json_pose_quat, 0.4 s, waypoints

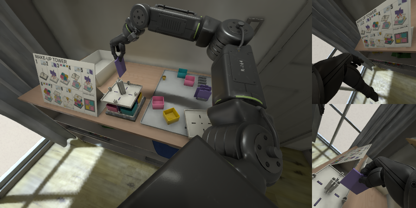R 598 -207 296, 11 13 -99, 78 60 17, 0, tips 13 36 104, 20 45 105, 5 45 106, -8 36 47, -18 35 43. L 503 264 248, 0 0 -100, -100 0 0, 81, tips 13 10 103, 18 -89 104, 3 -90 105, -11 -90 102, -24 -88 86. Base. Head -38 49. Camera 115 -48 526, 52 -40 -76, -61 -79 0
{"right": {"position": [0.598, -0.207, 0.296], "rotation": [0.021, 0.437, 0.895, 0.083], "gripper": 0.000, "thumb": [0.013, 0.036, 0.104], "index": [0.020, 0.045, 0.105], "middle": [0.005, 0.045, 0.106], "ring": [-0.008, 0.036, 0.047], "little": [-0.018, 0.035, 0.043]}, "left": {"position": [0.503, 0.264, 0.248], "rotation": [0.001, 0.707, -0.707, -0.001], "gripper": 0.081, "thumb": [0.013, 0.010, 0.103], "index": [0.018, -0.089, 0.104], "middle": [0.003, -0.090, 0.105], "ring": [-0.011, -0.090, 0.102], "little": [-0.024, -0.088, 0.086]}, "base": [0.000, 0.000, 0.000], "head": [-0.662, 0.854]}

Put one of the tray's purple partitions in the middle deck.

{"right": {"position": [0.597, -0.207, 0.283], "rotation": [0.021, 0.441, 0.893, 0.085], "thumb": [0.021, 0.077, 0.073], "index": [0.014, 0.022, 0.091], "middle": [0.003, 0.022, 0.090], "ring": [-0.008, 0.035, 0.048]}, "left": {"rotation": [0.000, 0.707, -0.707, -0.001]}, "head": [-0.660, 0.853]}
